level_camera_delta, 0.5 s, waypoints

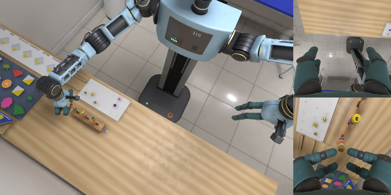R -342 907 314, 0 100 0, -5 0 -100, 20, tips 19 -18 109, 19 18 110, -19 17 109, -19 -17 109. L 387 560 148, 0 100 0, -89 0 46, 112, tips 19 66 131, 19 -66 131, -19 -66 131, -19 66 131. Base. Camera 1078, 6 93 37, 100 -6 0

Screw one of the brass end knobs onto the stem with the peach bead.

R513500482499356500501t500499500i500500500m500500500r500500500 L500500500500500500500 B500500500
